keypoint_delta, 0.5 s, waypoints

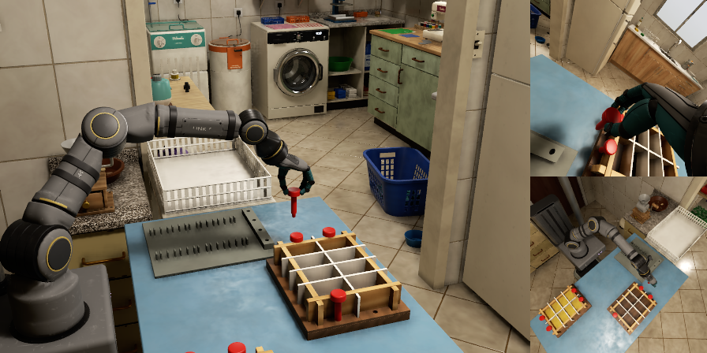R 61 569 1262, -3 98 18, 99 0 17, 25, tips 13 20 105, 21 58 105, 6 58 105. Base. Camera 752, -1 39 92, 100 2 0

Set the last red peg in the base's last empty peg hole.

R600501314528500510499500485t502514497i499492498m500494498 B500500500
